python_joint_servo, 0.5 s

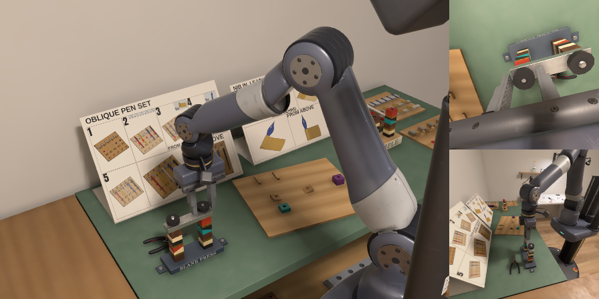R joints -17 36 84 0 60 -155, 507 138 141, 0 -1 -100, 13 99 -1, 38. Torso joints 531. Base. Camera -283 668 876, 68 -52 -52, -63 -78 -4
arm.servo_j([-0.300, 0.630, 1.462, -0.005, 1.050, -2.709])
arm.gripper.move(0.038)
torso.move(0.531)
base.move(0.000, 0.000, 0.000)

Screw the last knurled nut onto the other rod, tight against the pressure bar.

arm.servo_j([-0.300, 0.630, 1.461, -0.006, 1.054, -2.786])
arm.gripper.move(0.000)
